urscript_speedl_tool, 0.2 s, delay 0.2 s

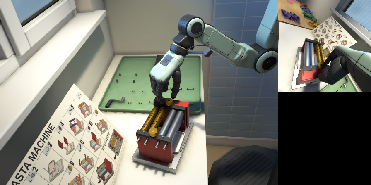R 43 563 727, 0 100 -1, -86 0 -51, 15, tips 19 31 149, 20 80 150, 8 52 89, -14 48 80. Base. Camera 720, -7 59 81, 99 11 0

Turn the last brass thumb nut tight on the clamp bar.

speedl(in_tool([0.057, -0.024, 0.002, 0.00, 0.00, 0.00]), a=5)
rq_move(220)
set_thumb([0.000, 0.000, 0.000])
set_index([-0.003, 0.014, -0.002])
set_middle([0.000, 0.000, 0.000])
set_ring([0.000, 0.000, 0.000])
set_base([0.001, 0.000, 0.00])
